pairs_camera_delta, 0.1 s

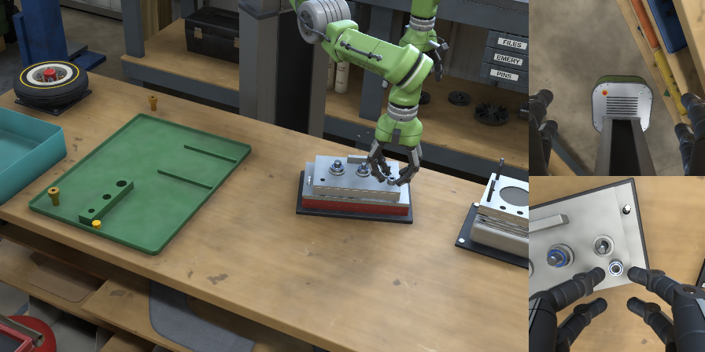R 275 -5 1479, -1 80 60, 95 20 -25, 22, tips 19 -19 147, 18 19 146, -18 18 146, -18 -19 146. L 379 -245 1767, -2 80 60, -84 31 -44, 126, tips 18 74 147, 18 -74 147, -18 -74 147, -18 74 147. Base. Camera 984, 2 -80 -60

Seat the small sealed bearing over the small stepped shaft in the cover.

R: position x=-1 y=+13 z=+8 rotation rx=-0.2 ry=+0.1 rz=-0.1 grip=+1 thumb thumb_x=+0 thumb_y=+0 thumb_z=+0 index index_x=+0 index_y=+0 index_z=+0 middle middle_x=+0 middle_y=+0 middle_z=+0 ring ring_x=+0 ring_y=+0 ring_z=+0 | L: position x=+0 y=+0 z=+0 | base forward=+0 left=+0 turn_left=+0.0
